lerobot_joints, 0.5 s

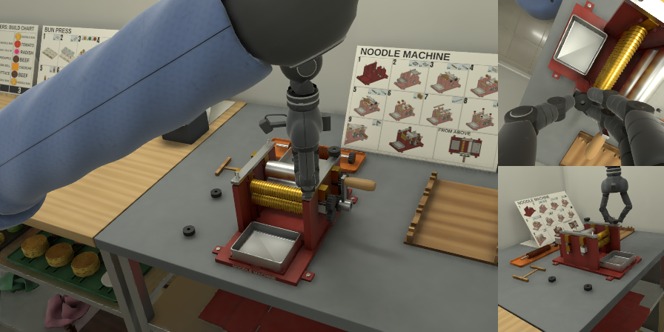R joints 34 125 -48 117 -70 21 106, 337 -789 184, 0 0 -100, 99 -14 0, 18, tips 0 -21 176, 15 19 177, -15 20 178. Torso joints 660. Base. Camera -506 -666 760, 85 -1 -52, -7 -99 -11
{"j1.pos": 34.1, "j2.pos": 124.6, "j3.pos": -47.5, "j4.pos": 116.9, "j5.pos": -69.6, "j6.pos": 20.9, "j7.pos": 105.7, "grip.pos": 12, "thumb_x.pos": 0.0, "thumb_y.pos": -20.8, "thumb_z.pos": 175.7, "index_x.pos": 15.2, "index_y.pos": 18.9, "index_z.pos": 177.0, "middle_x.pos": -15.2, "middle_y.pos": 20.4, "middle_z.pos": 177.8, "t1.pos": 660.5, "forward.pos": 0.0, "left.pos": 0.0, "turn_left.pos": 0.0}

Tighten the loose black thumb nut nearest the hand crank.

{"j1.pos": 37.2, "j2.pos": 122.7, "j3.pos": -47.5, "j4.pos": 116.9, "j5.pos": -73.2, "j6.pos": 19.6, "j7.pos": 156.6, "grip.pos": 2, "thumb_x.pos": 0.0, "thumb_y.pos": -11.7, "thumb_z.pos": 172.6, "index_x.pos": 15.2, "index_y.pos": 13.0, "index_z.pos": 175.1, "middle_x.pos": -15.2, "middle_y.pos": 12.5, "middle_z.pos": 174.9, "t1.pos": 660.3, "forward.pos": 0.0, "left.pos": 0.0, "turn_left.pos": 0.0}
